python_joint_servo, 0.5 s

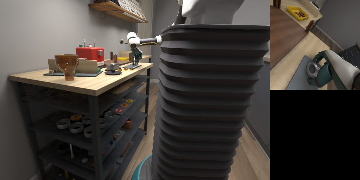R joints -10 47 97 12 -101 114, 282 -576 867, -1 -1 -100, -35 -94 1, 59, tips 14 10 124, 23 84 125, 6 84 125, -10 40 67, -21 39 60. Torso joints 417. Base. Camera 256 624 1025, 2 -95 -32, -100 -3 2
arm.servo_j([-0.183, 0.816, 1.692, 0.210, -1.755, 1.992])
arm.gripper.move(0.059)
arm.move_thumb(0.014, 0.010, 0.124)
arm.move_index(0.023, 0.084, 0.125)
arm.move_middle(0.006, 0.084, 0.125)
arm.move_ring(-0.010, 0.040, 0.067)
arm.move_little(-0.021, 0.039, 0.060)
torso.move(0.417)
base.move(0.000, 0.000, 0.000)

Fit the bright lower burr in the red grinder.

arm.servo_j([-0.175, 0.797, 1.675, 0.188, -1.745, 1.983])
arm.gripper.move(0.036)
arm.move_thumb(0.015, 0.023, 0.124)
arm.move_index(0.023, 0.072, 0.125)
arm.move_middle(0.006, 0.072, 0.125)
